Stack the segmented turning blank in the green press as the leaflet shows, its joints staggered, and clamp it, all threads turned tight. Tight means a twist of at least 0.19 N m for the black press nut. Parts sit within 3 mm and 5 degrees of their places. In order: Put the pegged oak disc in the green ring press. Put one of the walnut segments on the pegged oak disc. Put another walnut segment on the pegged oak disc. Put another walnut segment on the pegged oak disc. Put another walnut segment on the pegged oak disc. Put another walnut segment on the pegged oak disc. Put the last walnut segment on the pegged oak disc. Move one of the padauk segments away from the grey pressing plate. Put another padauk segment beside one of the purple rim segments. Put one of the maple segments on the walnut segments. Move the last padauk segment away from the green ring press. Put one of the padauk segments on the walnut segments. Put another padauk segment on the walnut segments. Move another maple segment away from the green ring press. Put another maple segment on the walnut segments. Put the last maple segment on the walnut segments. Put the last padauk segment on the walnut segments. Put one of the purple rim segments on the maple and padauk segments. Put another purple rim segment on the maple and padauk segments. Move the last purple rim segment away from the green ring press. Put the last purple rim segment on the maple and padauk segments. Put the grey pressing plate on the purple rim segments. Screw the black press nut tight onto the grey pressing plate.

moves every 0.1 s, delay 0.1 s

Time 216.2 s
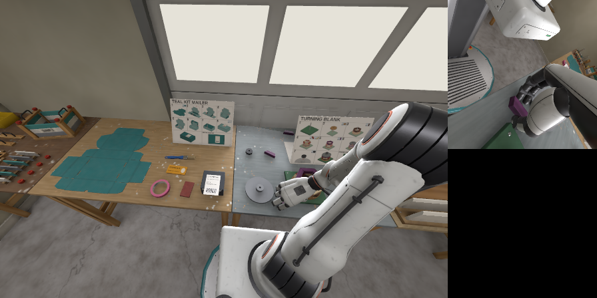C549 R579694325495598521407503464037t522537676i533595678m509596678r486557594l470555584e573542288

Rt500511500i501489500m500489500
Rt500510500m500494500
Rt500502500i500499500m500499500r500500499
R501501500t501505498i499500499m499499499r500501496l500501497
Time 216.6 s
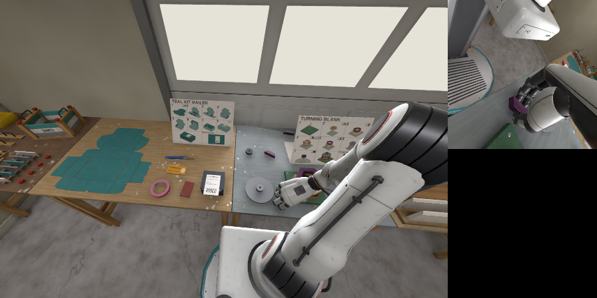C549 R579694325495598521407503464019t521546677i534587678m509587678r486557594l470555584e573542288

Rt501511496i499497498m499496497r500500496l501500496
Ri499495498r500500496l501501496
R500498501t501510497i499492498m500494498r500500496l501501496
R502486502r499500496
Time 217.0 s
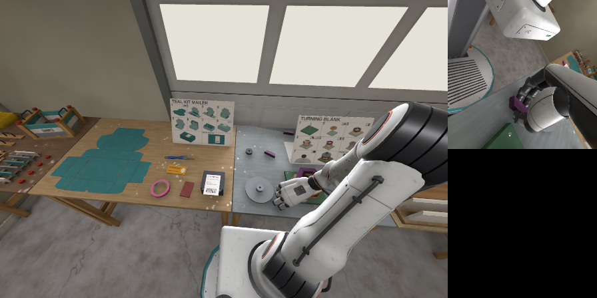C549 R579694325495598521407503464017t522549675i533588677m509587677r486557589l470556580e573542288

R504473503500499500500t500507498i499494499m500495499r499501496l500501497
R511464507t500506499i499496499m500496499r500501496l500501497
R518462512499498501500t501508498i499495499r500501496l500501497
R525465516499498501500t501510497m500495498r500501496l500501497
